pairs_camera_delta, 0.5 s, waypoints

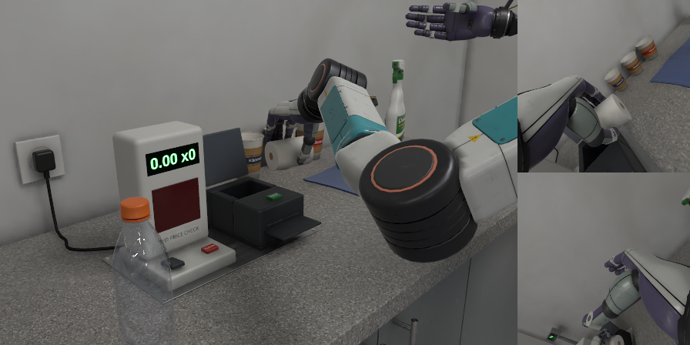R 366 -350 1033, -93 -1 -36, -35 -22 91, 93, tips 15 -10 122, 21 103 119, 4 105 123, -13 105 119, -28 101 98. L 67 -49 957, -14 79 60, 42 59 -69, 52, tips 16 -13 122, 21 -80 123, 3 -80 123, -13 -79 119, -28 -74 108. Camera 1317, -2 -95 -31

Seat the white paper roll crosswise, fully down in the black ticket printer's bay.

R: position x=+0 y=+0 z=+0 | L: position x=-79 y=+18 z=-15 rotation rx=-6.2 ry=-13.4 rz=-8.3 grip=-15 thumb thumb_x=-2 thumb_y=-20 thumb_z=-4 index index_x=-1 index_y=+13 index_z=-1 middle middle_x=+0 middle_y=+9 middle_z=-2 ring ring_x=+0 ring_y=+2 ring_z=+1 little little_x=+0 little_y=+0 little_z=+0
